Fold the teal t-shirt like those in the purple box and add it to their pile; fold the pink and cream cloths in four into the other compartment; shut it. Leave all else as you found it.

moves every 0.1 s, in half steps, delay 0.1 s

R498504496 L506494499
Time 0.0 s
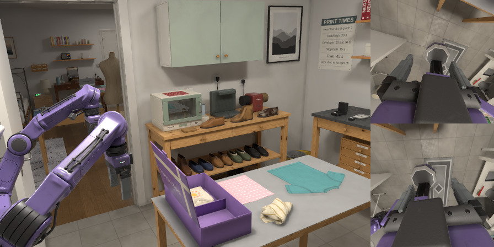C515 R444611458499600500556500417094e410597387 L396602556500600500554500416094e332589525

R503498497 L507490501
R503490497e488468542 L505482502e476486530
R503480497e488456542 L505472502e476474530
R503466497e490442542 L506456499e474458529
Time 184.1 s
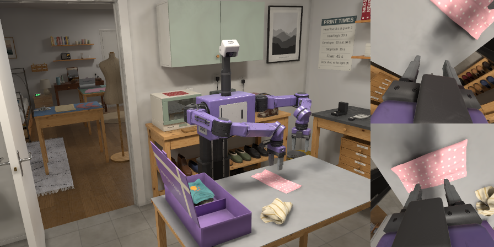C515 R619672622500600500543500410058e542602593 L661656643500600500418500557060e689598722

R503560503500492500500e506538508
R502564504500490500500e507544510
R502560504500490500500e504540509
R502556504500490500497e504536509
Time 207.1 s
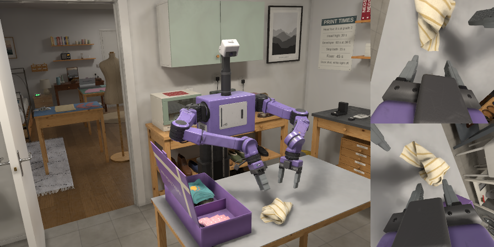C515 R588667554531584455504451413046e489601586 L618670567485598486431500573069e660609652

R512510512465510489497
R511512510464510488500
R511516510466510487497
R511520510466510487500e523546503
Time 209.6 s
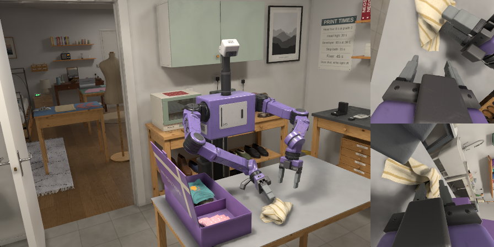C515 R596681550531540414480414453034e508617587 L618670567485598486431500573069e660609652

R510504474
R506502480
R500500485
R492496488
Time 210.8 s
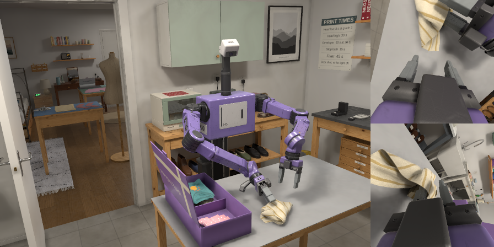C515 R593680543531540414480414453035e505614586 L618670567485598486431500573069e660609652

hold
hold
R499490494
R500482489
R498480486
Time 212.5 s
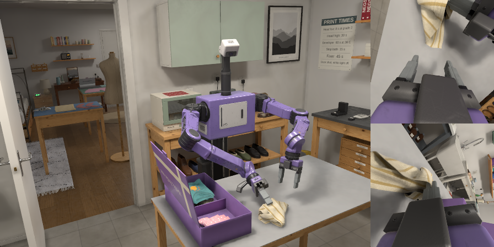C515 R589679540531540414481414453003e501613586 L618670567485598486431500573069e660609652

hold
hold
R504494498511492504500 L501500502500486500500
R509486496520486506500 L499500503500472500497
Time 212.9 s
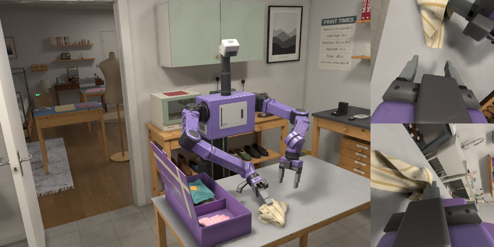C515 R590679540531541414481414452003e501613586 L618670567485598486430500572069e660609652

R510480493528478509500 L499498503500460500500e505494502
R513480494531476510500 L497498503502456499500
R512480497531474510500 L500500504502454499500
R512480497531474510500 L499500503502454499496
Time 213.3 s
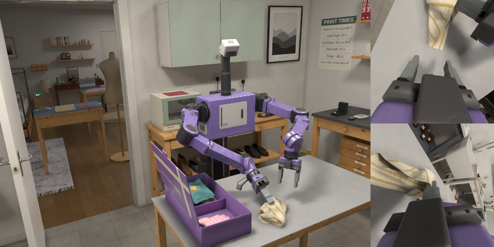C515 R592676539539557428493423436003e498604585 L618670568490598483414500552062e661607652

R512480497531474510500 L499500503502454499500
R510482498532474512500 L499500503502456499500e500490500
R510482498532474512500 L499500503500456500500
R509484500531474510500 L498500501500456500496
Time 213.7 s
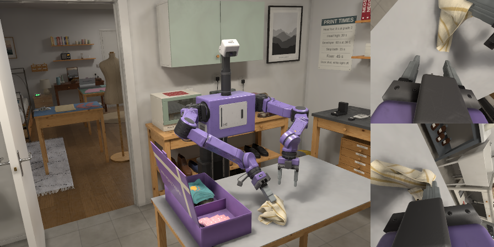C515 R593673539544571445508435424003e497595585 L618670568494598481404500529058e661605652

R510484502531476510500 L500500500500454500500
R508484503531476510500 L497500499502454499500e491494495
R507486501531476510500e519464503 L497504499503454501500
R505488502531474510500 L497504497501454502497
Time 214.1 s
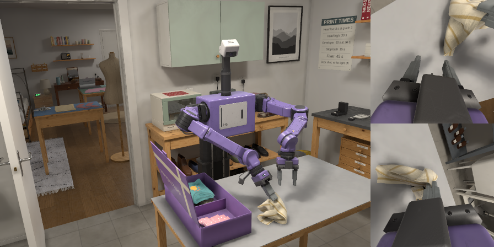C515 R594671539546581463521450416003e500587585 L617670568499598481400500504055e659604651

R504490505533474510500 L497508497500454500500
R503492507533474510500 L494510496500454500500
R502494510533474510500 L491510495500454500500
R500498511530474509500 L491512495500454500496
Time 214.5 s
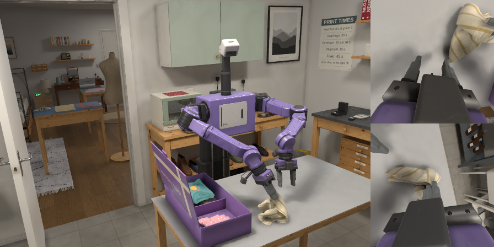C515 R595670539545588484535466413003e501589584 L616672567504598482402500479051e657603649

R502498510522480505500 L489512496500454500500e478500486
L489514496503454501500
L487516495503454501500
R501500502503498501500 L486518493501454502497
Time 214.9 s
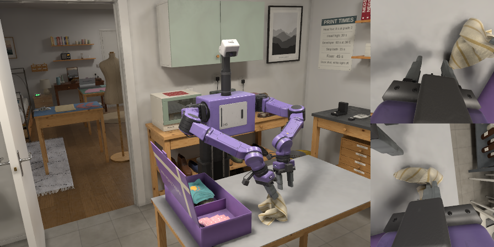C515 R595670540545589494541473413003e502593584 L615674567508598484411500455048e653603646

R498500501 L484518494500454500500
L486518493500454500500
L484520494500454500500e463508481
L486520493500458500500e468512486
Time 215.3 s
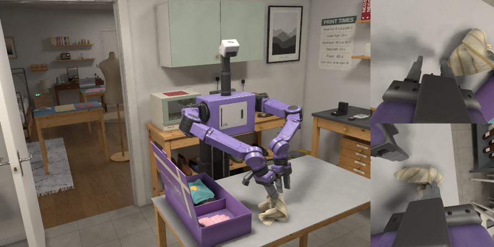C515 R595670540544589494542474413003e502593584 L612677565511598487425500434048e647603644

L489514496500468500500
L493508499500482500497
L497502499500492500497
hold
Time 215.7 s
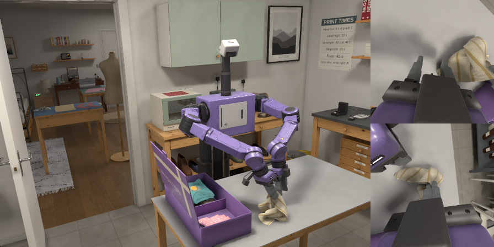C515 R595670540544589494542474413003e502593584 L611679565513598488432500426045e644604642

L500500500500500500500
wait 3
R498492501501500502500 L509492511497512499503
R499486503 L521484522494522496506
R497478503503500503500 L531476530491532495500
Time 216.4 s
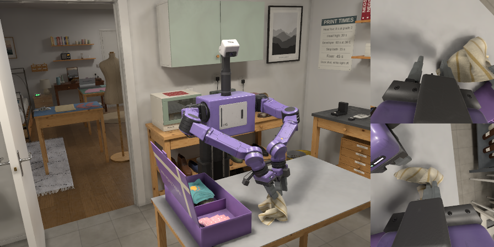C515 R594670540544590494542474413003e502592584 L612678566513598487430500428051e647603643

R498474505503500503500 L533474536491534495500e569484537
R496472506504500505500 L533474536491536495500
R495470504 L531476536491536495505
R494470507502502505500 L531476535490536493500
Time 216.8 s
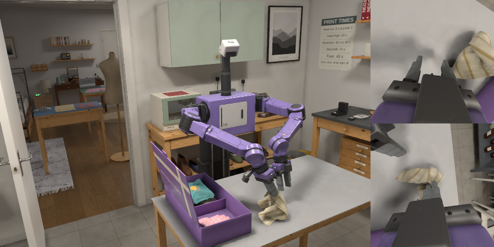C515 R594665541542591496542477412003e502590584 L618674571512597479417498444056e658600649

R494468507503502507500 L529476535490536493500
R495466509503500507500 L529476535492536492500
R496464511504500509500 L527478536493536494504
R494462511503500507500 L526478534493536494500e550494548
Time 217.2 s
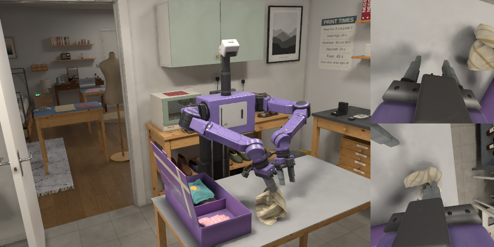C515 R593660542539592497542479412003e502586585 L622670577511595472407499462060e667597656

R494462511503500507500 L524478533491534495500e546500550
R492460512503500507500 L522480534488534497500e549502557
R492458512504500509500 L520480535487534499500e546508560
R493456514504500509500 L519480533486536502500e547508567
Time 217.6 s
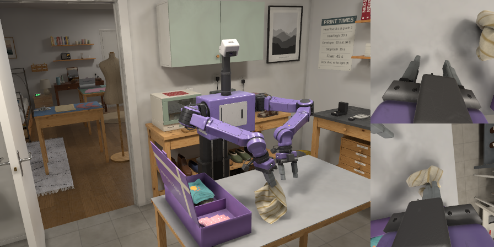C515 R592655544536593499543482411003e502582586 L625667581507594466402499478060e675597665

R492456517504500509500 L519480533484536503503
R492454517503502507500e494476507 L519482533484534503500
R491454519503502507500e496478506 L515480535484534503503
R491452519503500507500e494478507 L515480535485534505500
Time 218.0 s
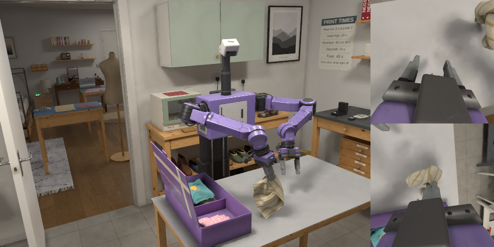C515 R591648546531595500543486411003e502578586 L629664586498590457400497497064e682599676

R489450520503500507500e496478506 L514480536485536505500
R491448519503500507500e497474508 L515482535485536505500
R490448522504500509500 L514482536484534503500
R491446524504500509500 L512482536484534503500
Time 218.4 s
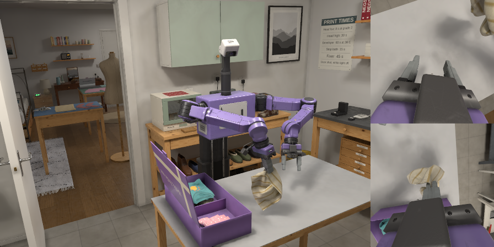C515 R590640549528596502543489411003e501574588 L631661592487586451402495517064e687600688

R490444526504500509500 L512482536484534503503
R490442526503502507500 L512482536485536505500
R490440526503500507500 L510482537485536505500
R490440526505500506500 L508484538483536505500
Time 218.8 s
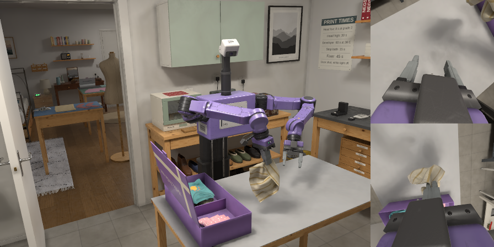C515 R588630554523597504543493410003e501569590 L633658598474581447408495538067e690600699

R488438527506500508500 L508484538482534504500
R489436529504500509500 L508484538484534503500
R487434530504500509500e498470516 L506484539484534503503
R488434532503500507500e498472516 L506484539484536503500
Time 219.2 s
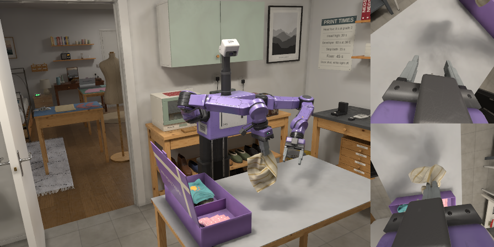C515 R587620558519598506544497410003e501563592 L635656604462575446417497555070e690600709

R490436531503502507500e498472516 L505486535485534505500
R493452523 L502490525488526503500
R495472513502500504500
L501498506
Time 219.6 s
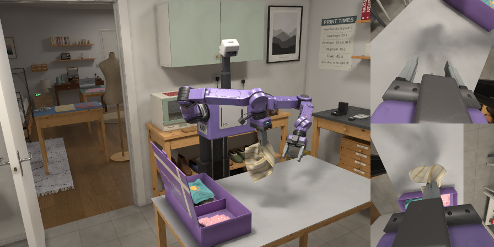C515 R585612562516598507543499410003e501560594 L635654609452571447426500567070e690601715

hold
hold
R500500500
hold
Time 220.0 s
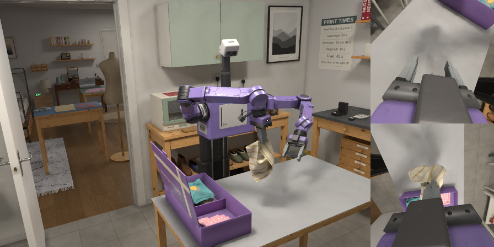C515 R585611562516598507543500410003e501560594 L636654609452570448427500568070e690601716

hold
hold
hold
hold
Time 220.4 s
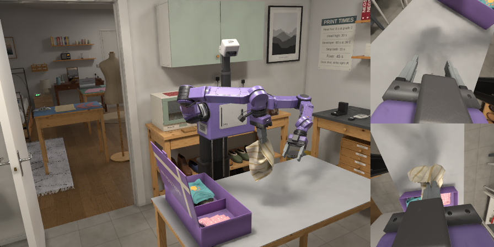C515 R585611562516598507543500410003e501560594 L636654609452570448427500568070e690601716

hold
hold
hold
hold
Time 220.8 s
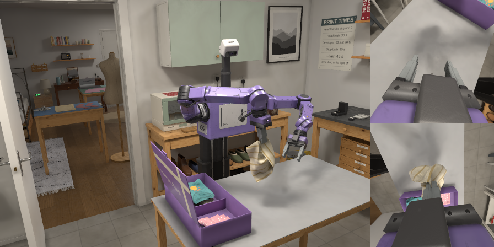C515 R585611562516598507543500410003e501560594 L636654609452570448427500568070e690601716

hold
hold
hold
hold
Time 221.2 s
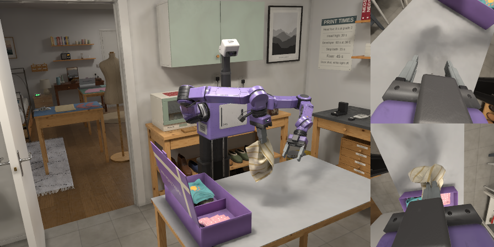C515 R585611562516598507543500410003e501560594 L636654609452570448427500568070e690601716

hold
hold
hold
hold
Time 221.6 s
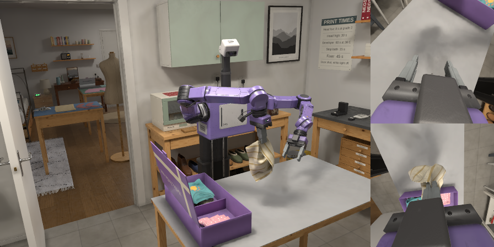C515 R585611562516598507543500410003e501560594 L636654609452570448427500568070e690601716

hold
hold
hold
hold
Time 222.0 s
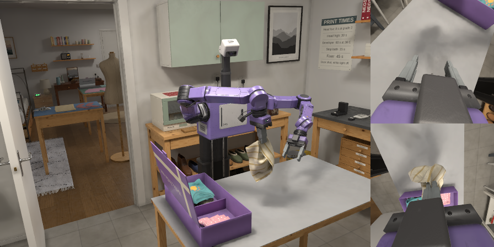C515 R585611562516598507543500410003e501560594 L636654609452570448427500568070e690601716

hold
hold
hold
hold
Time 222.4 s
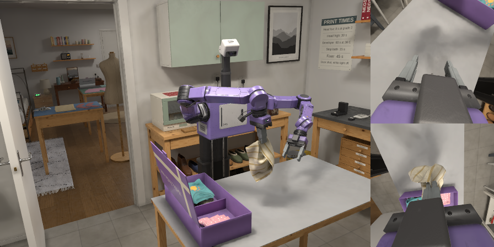C515 R585611562516598507543500410003e501560594 L636654609452570448427500568070e690601716

hold
hold
hold
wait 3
R502500504500514500500 L498498495497502503500
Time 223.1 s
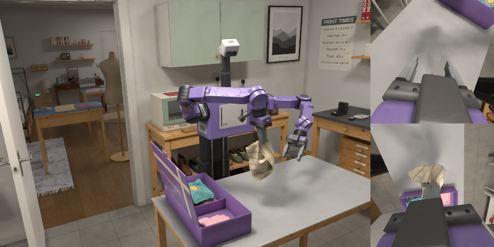C515 R585611562516598507543500410003e501560594 L636654609452570448427500568070e690601716

R503502507500528500500 L494496487493506510500
R504502509500538500500 L493496484490508513500
R505502511500542500500 L494494481487510515500
R505504511500544500500 L494492481488510516500
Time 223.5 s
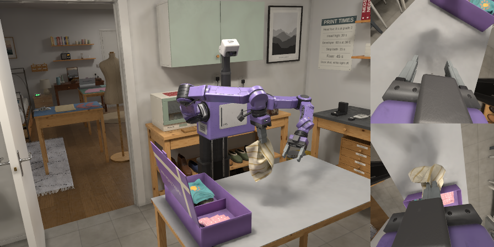C515 R586612563517598504528500404003e500557596 L635653607446565447429499571070e690602715

R505504511500544500500 L495492478488510516500
R505504511502544499500 L495492478488508516500
R504502509502544499500e499486512 L496494480487508515500
R504502509500544500500e500486511 L494492481487508515500
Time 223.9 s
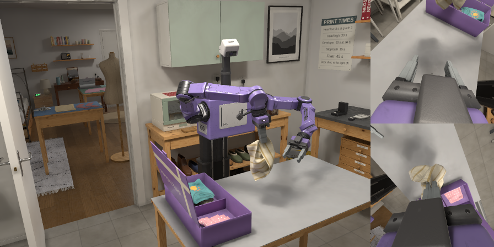C515 R587612565518598501504500400003e500554598 L634652604438557446433497574070e690604713

R504504509500544500500 L494492481487510515500
R505504511500544500500 L494492481488510516500
R505504511500544500500 L496492480488510516500
R505502511500544500500 L494492481487508515500
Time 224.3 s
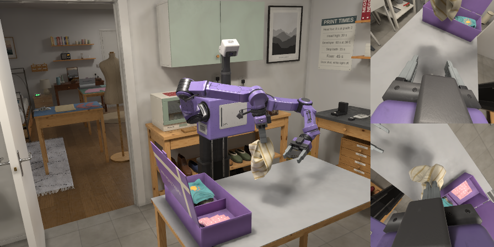C515 R587613566517598496480500402003e501551600 L633651601430548446437497578070e690607710

R505502511500544500500 L496494480487508515500
R503502512500544500500 L494492481487508515500
R502502510500544500500 L495492483488510516500
R502504510500544500500 L496492482488508516500
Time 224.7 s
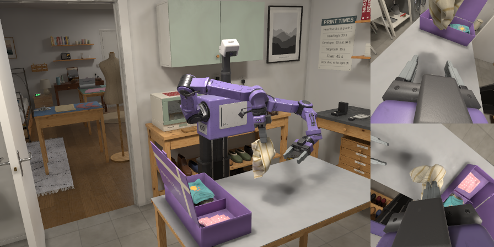C515 R588613568516598492457500410003e502547604 L632650598424538447441497581070e689610707

R504504509500544500500e513480518 L495492483488510516500
R505504511500544500500 L496492480487508515500
R505502511500544500500 L494492481487510515500
R503502512500544500500 L496492482487508515500
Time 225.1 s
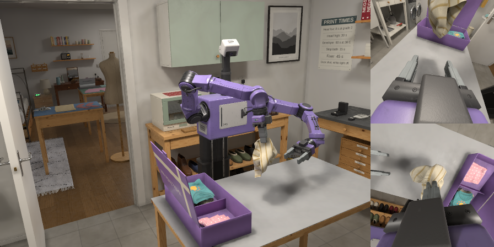C515 R589614570513598488434500425003e505544607 L631649595418526449447498585070e688614704

R503504512500544500500 L495492483488508516500
R502504510500544500500 L496492482488508516500
R502504510500544500500 L495492483488510516500
R502502510500544500500 L496492482487510515500
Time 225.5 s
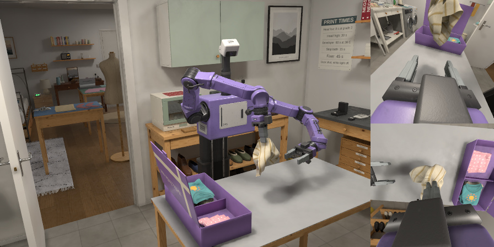C515 R589615571510598486418500443003e509540611 L630647592414515452451499587070e686619700

R502502510500542500500e521486522 L496492482489508514500
R501502508500530500500 L497494488491506510500
hold
hold
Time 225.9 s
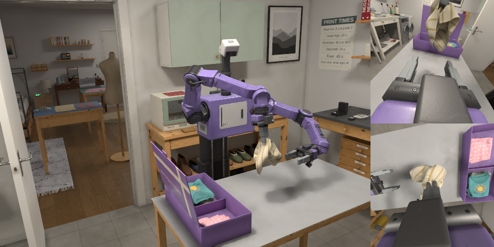C515 R590615573507598484410500456003e511539614 L630647590412509454454500589070e685622697

hold
hold
hold
hold
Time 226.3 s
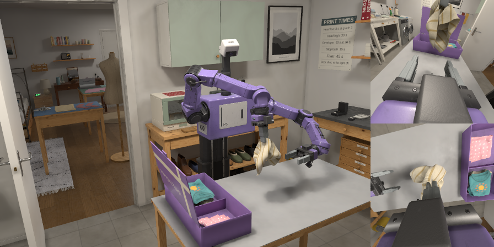C515 R590615573507598484410500457003e511539614 L630646590411508454454500589070e685622696

hold
hold
hold
hold
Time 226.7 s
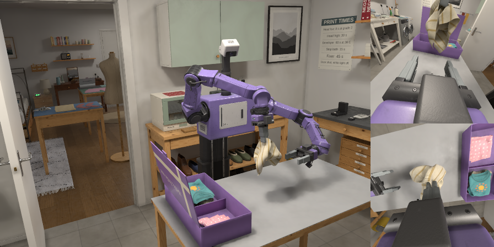C515 R590615573507598484410500457003e511539614 L630646590411508454454500589070e685622696

hold
hold
hold
hold
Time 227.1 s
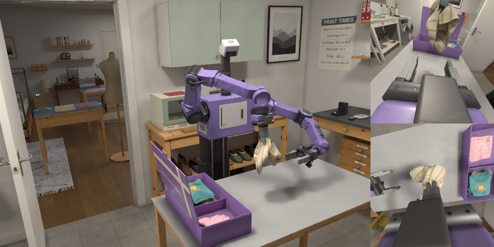C515 R590615573507598484410500457003e511539614 L630646590412509454454500589070e685622696

hold
hold
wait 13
L483498497499494503495
L469498494498488505490
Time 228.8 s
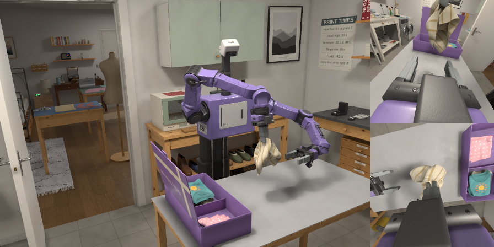C515 R590615573507598484410500457003e511539614 L629646590412508454454500589065e685622697

L457498491496484506500
L454496490494482507495e491526515
L454496485494480507500e490528511
L456496485494480507495
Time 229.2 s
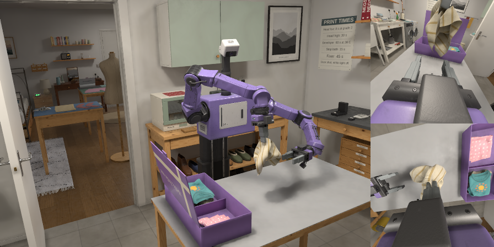C515 R590615573507598484410500457003e511539614 L621646588417503445445500583050e684625699

L457496482495480509500
L459496481495482509497
L460498478494484507500
L461498476495488504497
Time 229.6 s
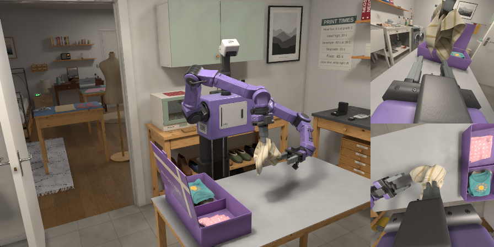C515 R590615573507598484410500457003e511539614 L615645585422498437437500578044e682629699

L461498476497492503500
L464498472499494503497
L465498472499494503500
L467498469498492501497
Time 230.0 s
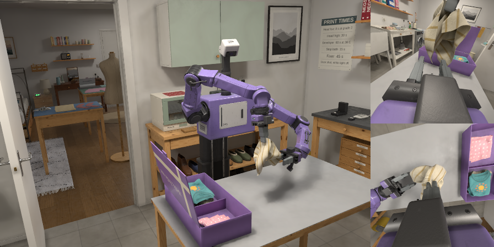C515 R590615573507598484410500457003e511539614 L609645581425496434434500575038e679633695

L468498466496492502500
L470498467
L481498476499496503500
L489498485
